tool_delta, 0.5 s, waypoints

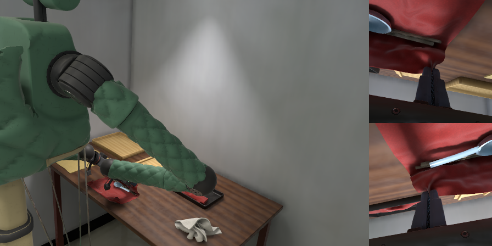R -181 889 1416, 48 69 54, -75 0 66, 2. L -333 890 1555, 48 69 54, -75 0 67, 2. Base. Camera 957, 3 35 94, 100 -9 0

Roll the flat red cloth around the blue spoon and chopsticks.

R527499490500487500501 L527500489500487500501 B500500500
